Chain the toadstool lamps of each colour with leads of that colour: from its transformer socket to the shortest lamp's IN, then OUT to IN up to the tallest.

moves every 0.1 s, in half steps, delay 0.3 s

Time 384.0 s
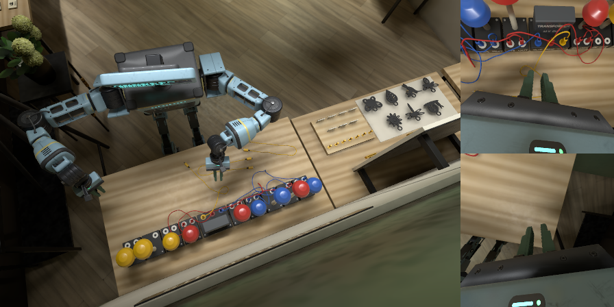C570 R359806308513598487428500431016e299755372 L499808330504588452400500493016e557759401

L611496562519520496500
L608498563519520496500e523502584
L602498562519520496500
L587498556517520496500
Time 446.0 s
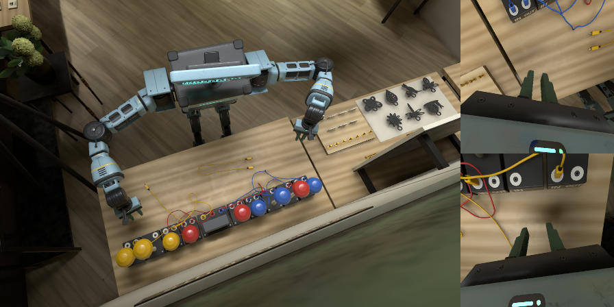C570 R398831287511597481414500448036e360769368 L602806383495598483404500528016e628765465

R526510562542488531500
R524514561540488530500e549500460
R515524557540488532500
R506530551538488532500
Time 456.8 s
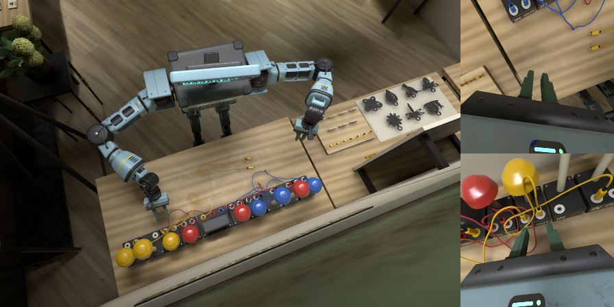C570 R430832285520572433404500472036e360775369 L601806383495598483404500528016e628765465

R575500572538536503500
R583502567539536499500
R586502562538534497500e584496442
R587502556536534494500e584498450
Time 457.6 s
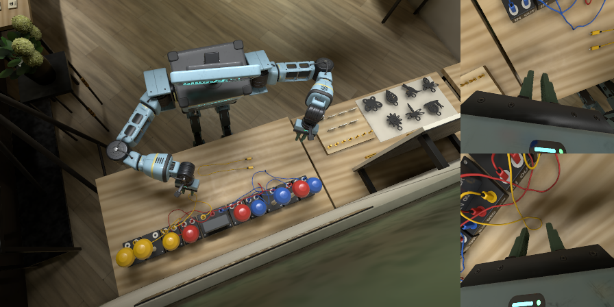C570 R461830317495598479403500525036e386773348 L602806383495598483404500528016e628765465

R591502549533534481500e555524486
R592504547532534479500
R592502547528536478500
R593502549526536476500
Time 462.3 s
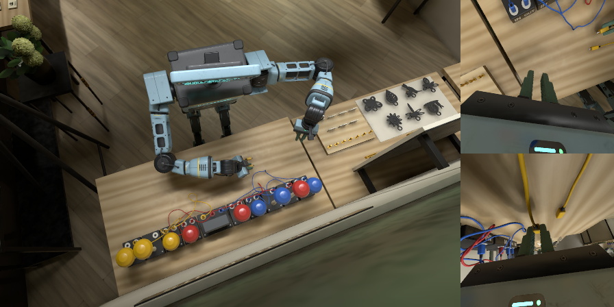C570 R542841358561574527459501591013e431805348 L602806383495598483404500528016e628765465

R386480444481466526500
R382488443479466526500
R382492443477466525500
R384494445476466523500
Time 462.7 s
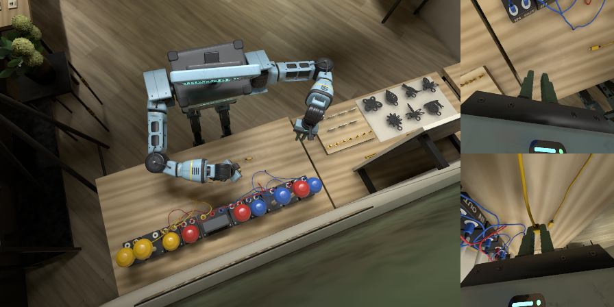C570 R522831347538588529437501578013e425789342 L601806383495598483404500528016e628765465

R382498445474466523500e438462502
R380498444473468520500e433466506
R384498445471468518500e431472512
R384498443472466516500e425478519
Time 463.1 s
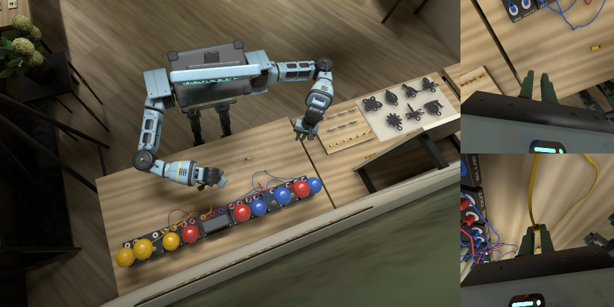C570 R496829334515597519419501559013e414781341 L602806383495598483404500528016e628765465

R386498444472468514500e420482526
R384500443469468511500e413484535
R386500442469466509500e412488542
R389498440469466509500e414492549
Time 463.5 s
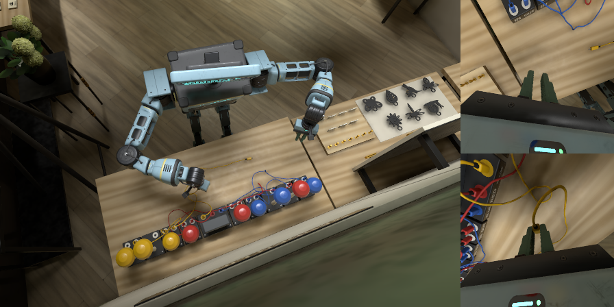C570 R470828322500600499407501537013e398775344 L602806383495598483404500528016e628765465

R391500439468468507500e414496557
R392500435467468502500e416500566
R396500430467468500500e424500568
R402502421467466498500e437500563
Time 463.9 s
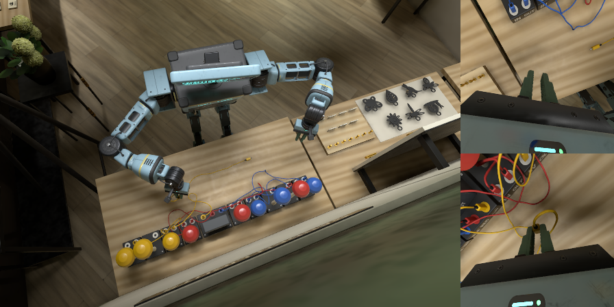C570 R445828308497597475401500512013e378772353 L602806383495598483404500528016e628765465

R412506411467466498500e455504551
R436512398466468496500e479508526
R464524393469470493500
R494530404475474494500
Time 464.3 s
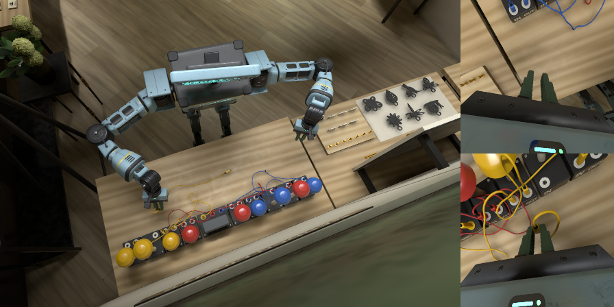C570 R423829291507588453401500486013e362772367 L601806383495598483404500528016e628765465

R514528423481480493500
R518522449489490495500
R516514469
R512506484
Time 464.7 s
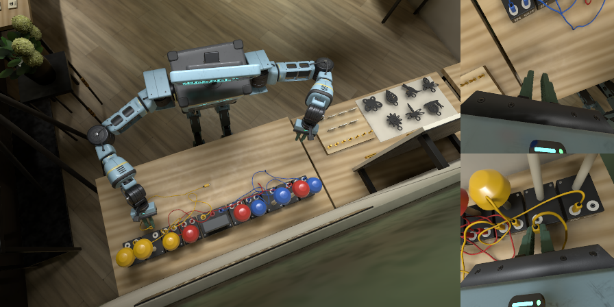C570 R416834270522576439406500465013e361775368 L601806383495598483404500528016e628765465

R508502492
hold
hold
R500500500
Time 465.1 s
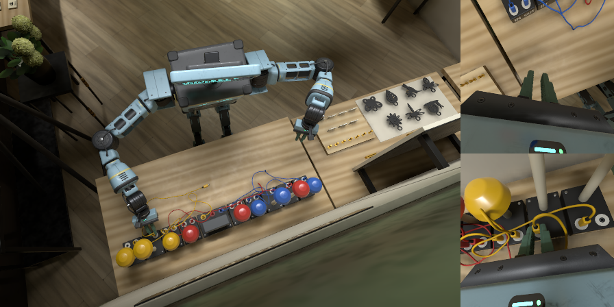C570 R419837264525573437407500463013e366778364 L602806383495598483404500528016e628765465

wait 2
R500504500502498500500
R498506500
R498508500
R500510500
R500510500
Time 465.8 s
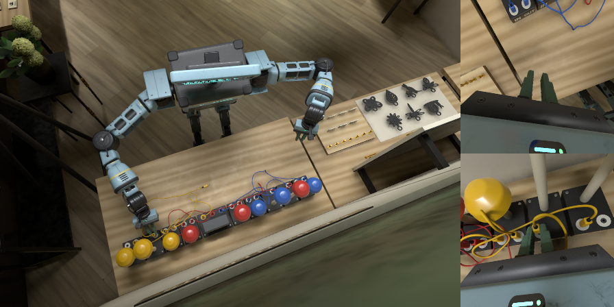C570 R419837264526574437407500462013e366778363 L602806383495598483404500528016e628765465

R500510500
R500516502502500500500
R500520502
R500516502
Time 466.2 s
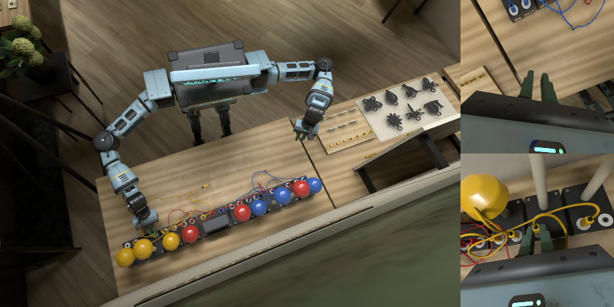C570 R419839264526574438408500462013e367779363 L602806383495598483404500528016e628765465

hold
hold
R500524502506500501500
R499534504
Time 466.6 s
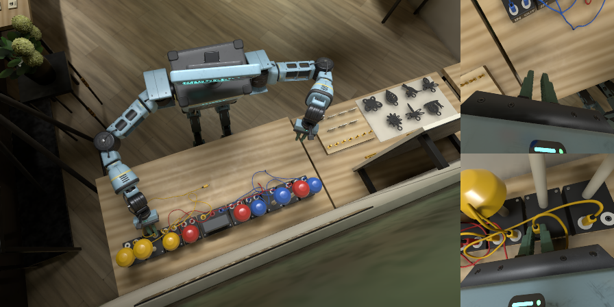C570 R419841264526573437407500462013e367780363 L602806384495598483404500528016e628765465

R499540504505500503500
R499540506507500504500
R499538506
hold
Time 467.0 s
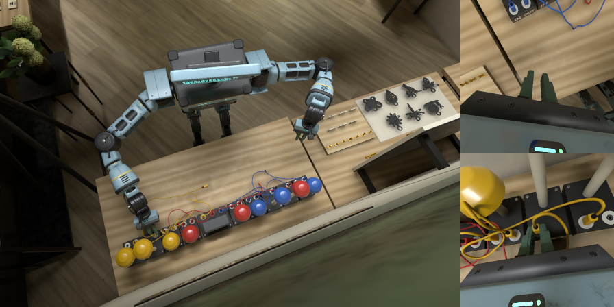C570 R419842264526573437407500462013e367780363 L602806384495598483404500528016e628765465

hold
R499528504508500502500e506498493
R500520502
R500510502506500501500
R500500500504500501513
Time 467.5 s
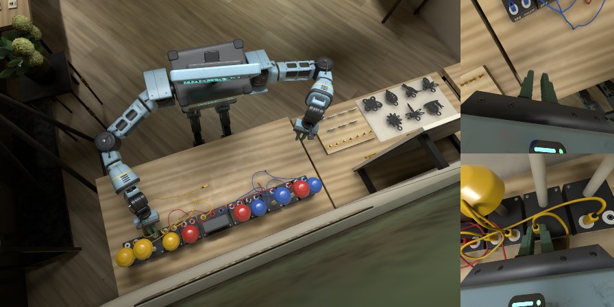C570 R419842264526573436407500462013e367781363 L602806384495598483404500528016e628765465

R500498500502500500500
hold
hold
hold
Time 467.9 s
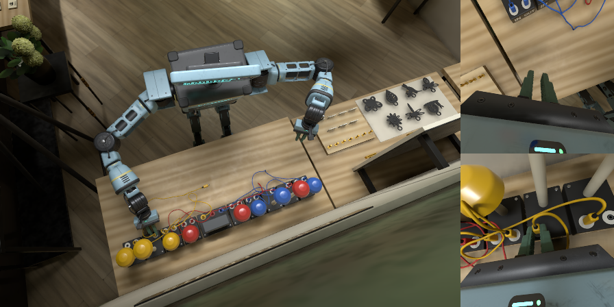C570 R419842264525574437407500462020e367780363 L602806383495598483404500528016e628765465

R499494506
R497486514
R491472527
R489462538502502500510
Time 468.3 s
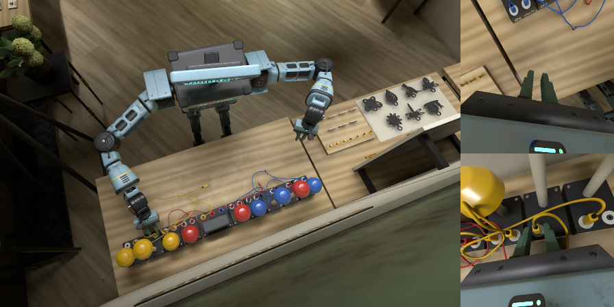C570 R419842264525574438407500462026e367780363 L602806383495598483404500528016e628765465

R493458548509510504500
R503464554519520507500
R515474557529530507500
R523482559534536506500
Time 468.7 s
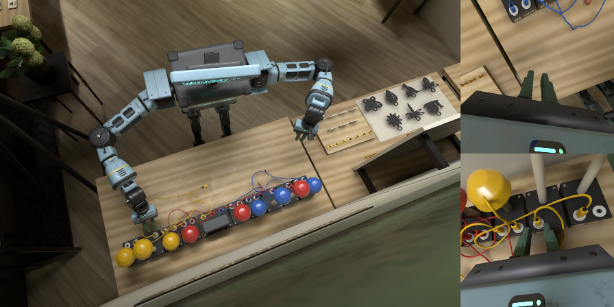C570 R417835271524575438407500464033e362777367 L601806383495598483404500528016e628765465

R533488561536538505500e528484468
R537494560538538503500e538484460
R539500559539538501500
R542502557537540499500
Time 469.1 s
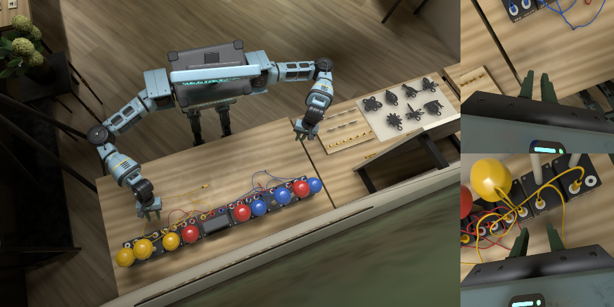C570 R420829283507587452401501487036e362774367 L602806383495598483404500528016e628765465

R545504554538540495500
R547502552537538490500
R549504553536538488500
R550506549534538488500
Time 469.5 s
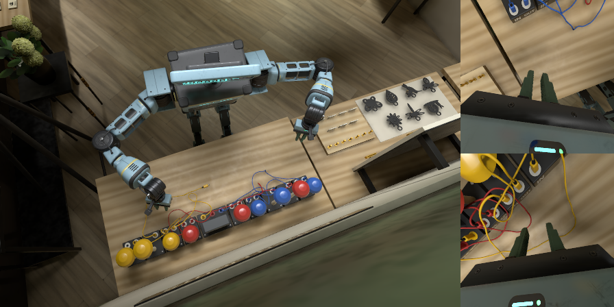C570 R429829296496597478401500517036e370771359 L602806383495598483404500528016e628765465

R553508546534538486500
R553510544533538481500e517510490
R556512542530538478500e507512496
R554512540528538476500
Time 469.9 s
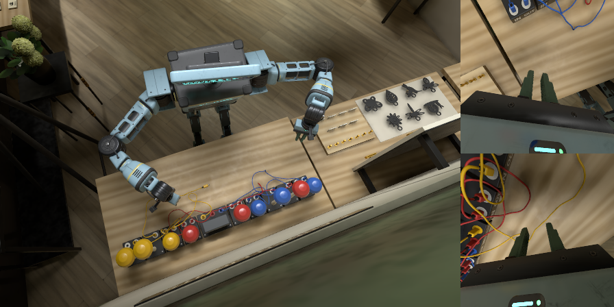C570 R440830308503600505411500545036e377773354 L601806383495598483404500528016e628765465

R555514538526538476500
R556516534525538473500
R554524532522536470500
R551530529520536470500
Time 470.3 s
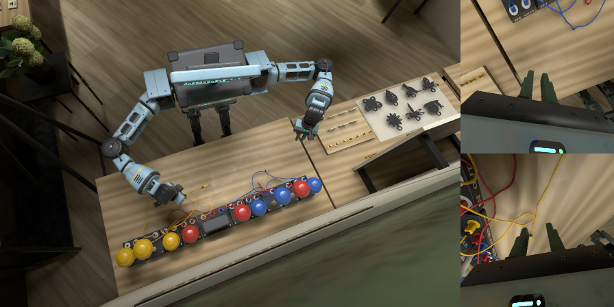C570 R452832317523594524428500569036e379776353 L602806383495598483404500528016e628765465

R540532522516532475500
R528530513511524480500
R517524506505512489500
R511516505501504494500
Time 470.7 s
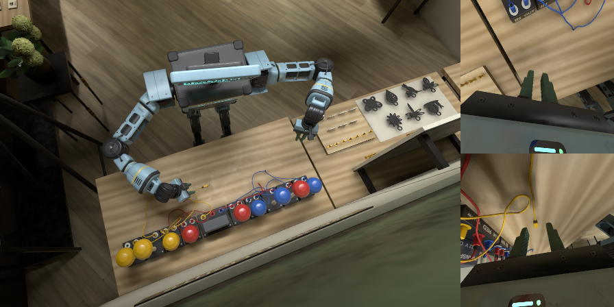C570 R464838324550582529450500587036e376784356 L602806383495598483404500528016e628765465

R505508503
R501504502
R500502500
hold
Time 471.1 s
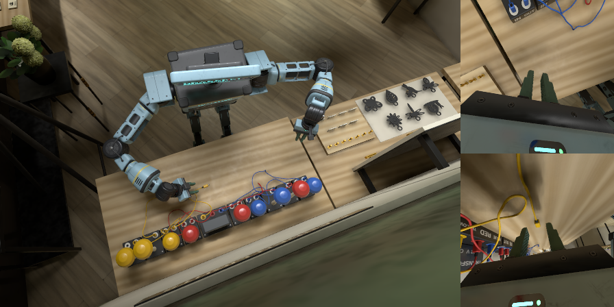C570 R468843325558576527458500591036e375788358 L602806383495598483404500528016e628765465

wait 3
R523506508500502500492
R545512517500504500500e520502486
R549516518
R540518514498502500500
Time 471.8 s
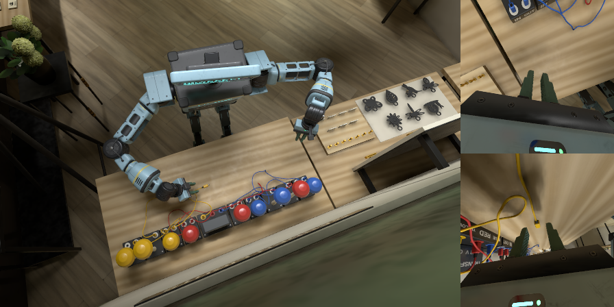C570 R468843326558576527458500591036e375788358 L602806383495598483404500528016e628765465

R530524511500502500500
R520526509
R513524505
R507518504
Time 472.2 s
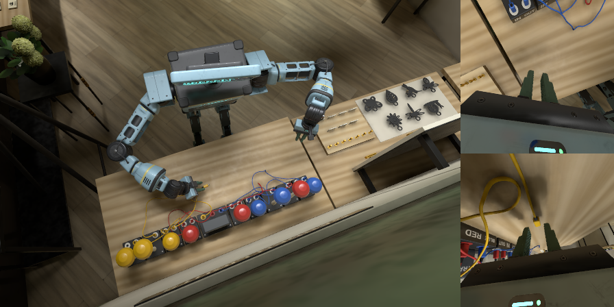C570 R477846329559577526460500592028e379790355 L602806383495598483404500528016e628765465

R504512501
R502508500
R500504500
hold
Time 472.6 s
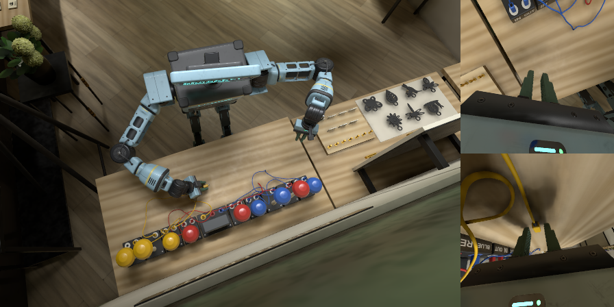C570 R480851331559577526460500592028e382793355 L602806383495598483404500528016e628765465

hold
hold
R500500500500500502472
hold
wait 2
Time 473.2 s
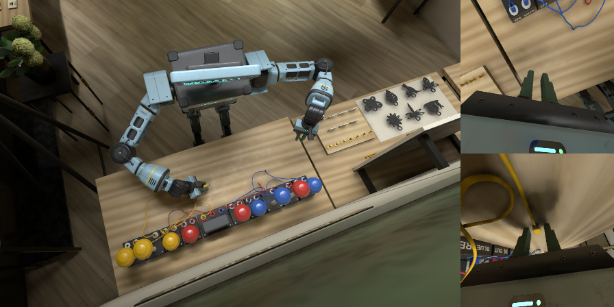C570 R481852331559576526460500592028e382793355 L602806383495598483404500528016e628765465

R500498500
R500484500498498501500
R499464498497492505500
R485434492492482517500
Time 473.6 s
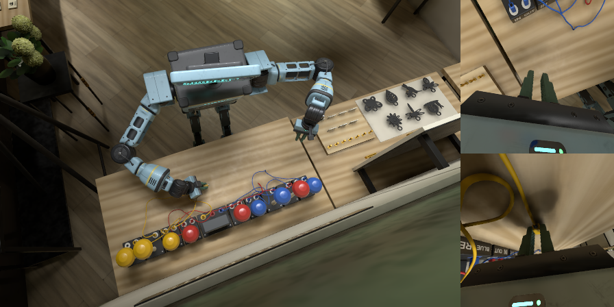C570 R481852331558577526460500592013e382793355 L602806383495598483404500528016e628765465

R471414485486472525500
R440422467480464530500e509432480
R412446454480462532500
R396464446476462531500
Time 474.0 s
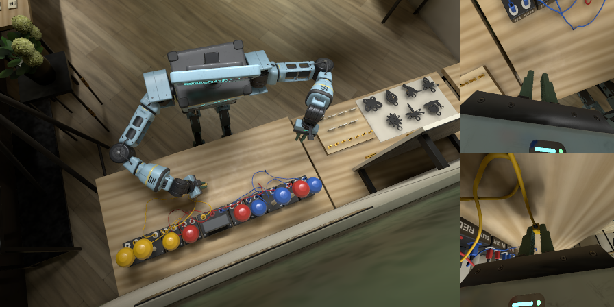C570 R478841329549583527452501587013e383788353 L601806383495598483404500528016e628765465

R390480445474462531500
R386488446471462528500
R385492448469462525500e459474525
R383496447468462523500e454476530
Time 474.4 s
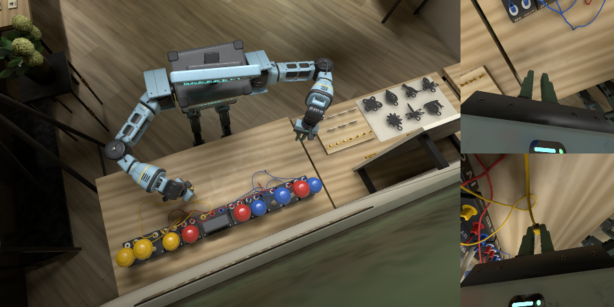C570 R459830319522595521428501570013e383776350 L602806383495598483404500528016e628765465

R386496446466462521500e447486539
R389498447465462516500e444494546
R388496444464462514500e442494552
R390500445462464511500e440500560
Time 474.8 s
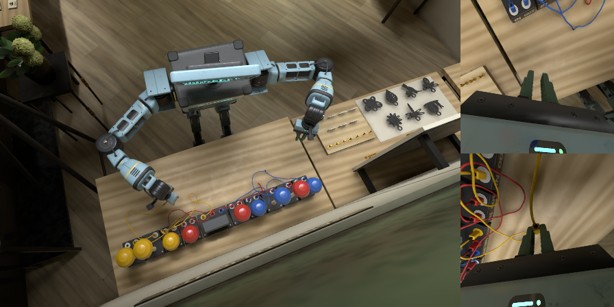C570 R434829307501600501411500546013e375771355 L602806383495598483404500528016e628765465

R391500441461464509500e444502563
R394500437461462507500e450500562
R399498431462462503500
R408500420461462501500
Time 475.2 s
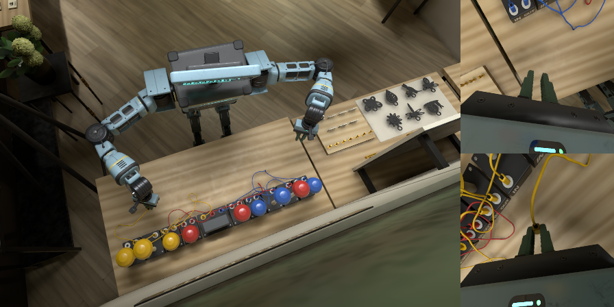C570 R409828294495596472402501519013e362770366 L602806383495598483404500528016e628765465

R423504411462462497500
R449512412466468496500
R477518414468472494500
R497522417473474493500
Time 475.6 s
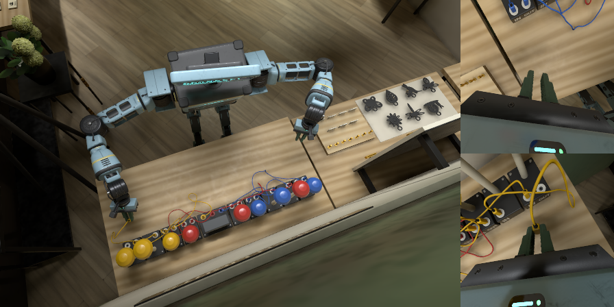C570 R388829278506584446401500489013e354771378 L601806383495598483404500528016e628765465

R509524422477478492500
R518524432481484493500
R519520453491492496500
R515514473
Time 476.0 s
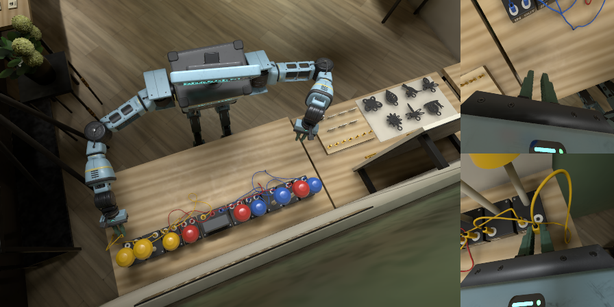C570 R383833259523570432405500468013e357775373 L602806383495598483404500528016e628765465

R510508486
hold
R502500499498500500500
R500500500
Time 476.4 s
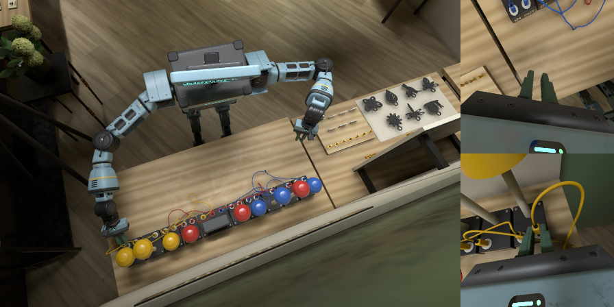C570 R386837251528565429407500463013e365781365 L602806383495598483404500528016e628765465

hold
hold
hold
R495504511
R493506521502498499500
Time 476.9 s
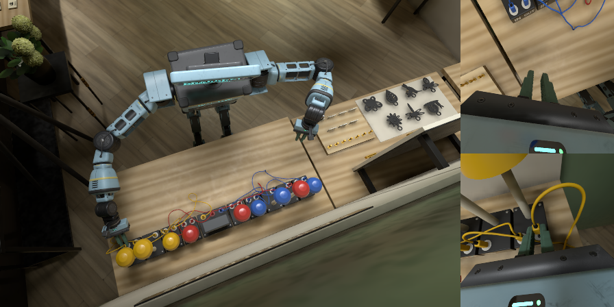C570 R386837250528564429407500463013e366782364 L602806383495598483404500528016e628765465

R493510521
R495512513500500500500
R498510501
R504508493
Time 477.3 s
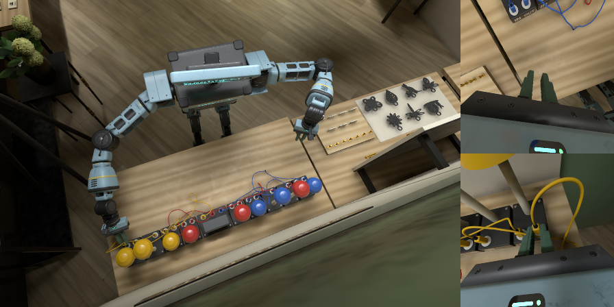C570 R385838253529565430407500462013e364782366 L601806383495598483404500528016e628765465

R508506483
R508502477
R510500476
R509498480
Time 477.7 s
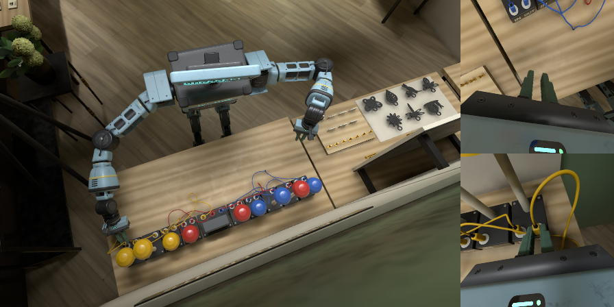C570 R385840253529565429407500462013e364783367 L602806383495598483404500528016e628765465

R503500495
R496500509e490490506
R493498513
R496498509
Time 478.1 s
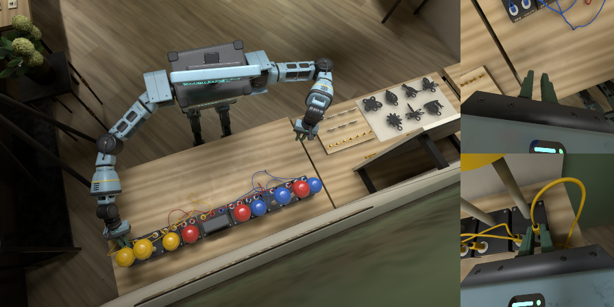C570 R387840248529565429407500462013e368784362 L602806383495598483404500528016e628765465

R499504504
R500510500
R500516500502500500500
R500524502
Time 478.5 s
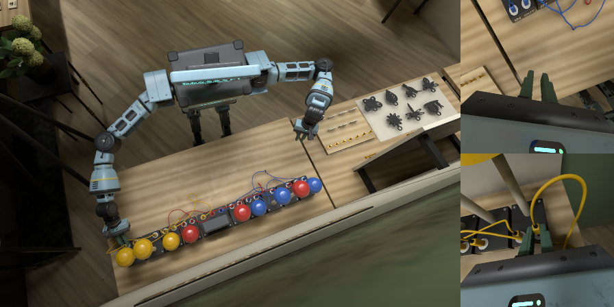C570 R386840251529565429407500462013e366783364 L601806383495598483404500528016e628765465

R500522502
hold
hold
R500530502
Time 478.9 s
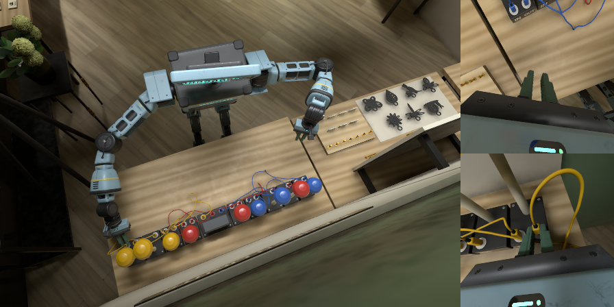C570 R386841251529564429407500463013e367784364 L602806384495598483404500528016e628765465

R500540502505500503500
R499546504507500504500
R499546504510498502500
R499548504
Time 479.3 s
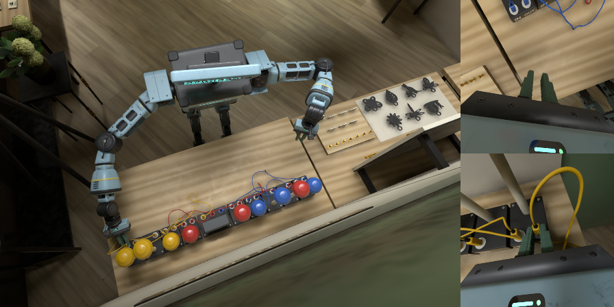C570 R386842251529563428407500463013e367785364 L602806384495598483404500528016e628765465

hold
hold
hold
hold
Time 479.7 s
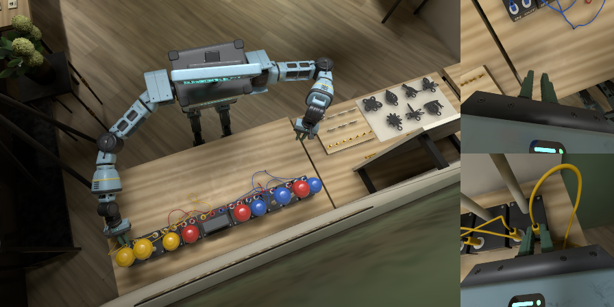C570 R386843251529563428407500463013e368786364 L602806384495598483404500528016e628765465

R499534504509498504500
R500522502507500504500
R500510502
R500500500505498503513
R500498500
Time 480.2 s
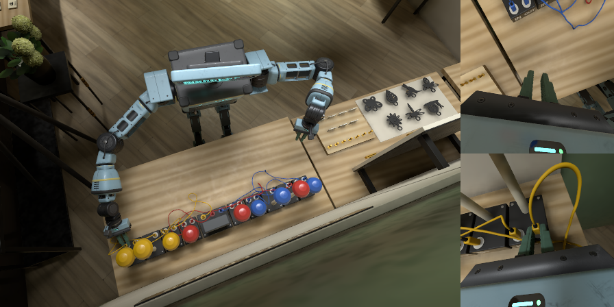C570 R386843251529563428407501463013e367786364 L602806384495598483404500528016e628765465

hold
R500498500500500500500
R500498502
R495490513
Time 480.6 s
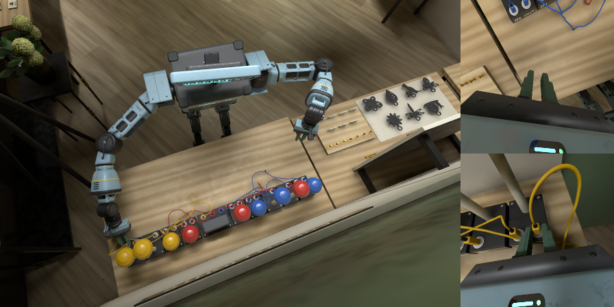C570 R386843251529565430407500462026e367785364 L601806383495598483404500528016e628765465

R489476528502500500540
R487452552505496503540
R490432574511488505530
R502418585522478510500
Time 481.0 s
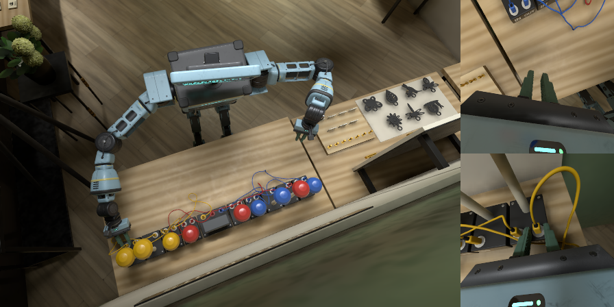C570 R386842252529565430407500462026e366784365 L602806383495598483404500528016e628765465

R518416589533470516500e473452535
R531418592536466521500e485458521
R541424594535464525500
R550436599533464526500
